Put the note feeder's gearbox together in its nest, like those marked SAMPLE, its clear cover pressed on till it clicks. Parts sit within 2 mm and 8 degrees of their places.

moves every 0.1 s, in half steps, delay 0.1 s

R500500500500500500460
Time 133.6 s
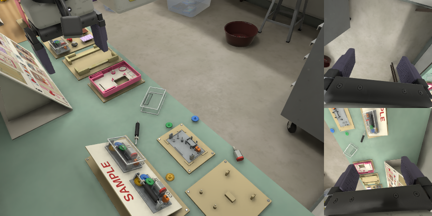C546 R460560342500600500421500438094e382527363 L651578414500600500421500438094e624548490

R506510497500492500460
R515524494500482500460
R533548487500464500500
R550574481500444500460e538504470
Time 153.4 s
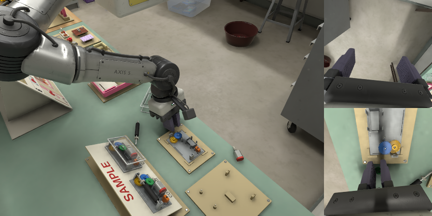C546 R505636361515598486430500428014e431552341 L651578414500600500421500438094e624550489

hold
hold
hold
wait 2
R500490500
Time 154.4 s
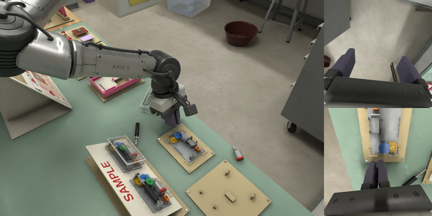C546 R505630360515598486430500428006e430549341 L651578414500600500421500438094e624550489

R541476432
R536488439e522488499
R524496456e520492499
R513504478
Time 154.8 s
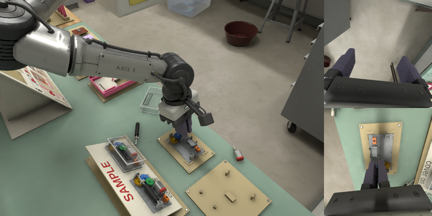C546 R513626347515598486430500428006e433546341 L651578414500600500421500438094e624550489

R503510494
R500508500
R500506500
hold
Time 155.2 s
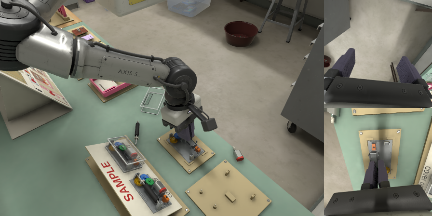C546 R514627346515598486430500428006e434546341 L651579414500600500421500438094e624550490

hold
hold
R498502500526502527500e524516499
R496502501548502552500
R502500502540500541500
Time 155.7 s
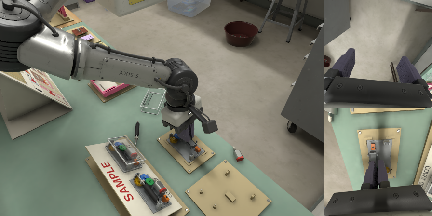C546 R513628345508599492430500429006e436548341 L651579415500600500421500438094e624550490

R505502503518500516500
R496510503
R496514501
R500516500
